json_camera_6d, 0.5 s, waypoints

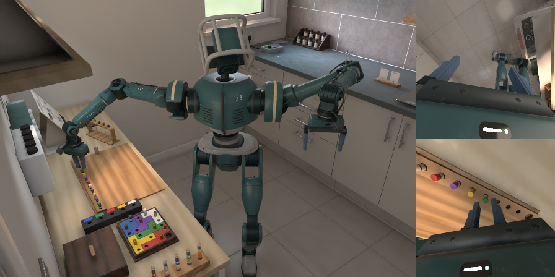R -636 135 1669, 4 86 51, -95 -13 29, 26. L 412 31 1204, 4 86 51, -99 -3 14, 110. Base. Camera 1013, -4 -86 -51
{"right": {"position": [-0.636, 0.135, 1.669], "rotation": [-0.311, 0.493, -0.813, -0.950, -0.126, 0.287], "gripper": 0.026}, "left": {"position": [0.412, 0.031, 1.204], "rotation": [-0.136, 0.510, -0.849, -0.990, -0.032, 0.139], "gripper": 0.110}, "base": [0.000, 0.000, 0.000]}

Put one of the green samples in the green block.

{"right": {"position": [-0.636, 0.158, 1.683], "rotation": [-0.311, 0.493, -0.812, -0.950, -0.126, 0.287], "gripper": 0.026}, "left": {"position": [0.412, 0.031, 1.204], "rotation": [-0.136, 0.510, -0.849, -0.990, -0.032, 0.139], "gripper": 0.110}, "base": [0.000, 0.000, 0.000]}
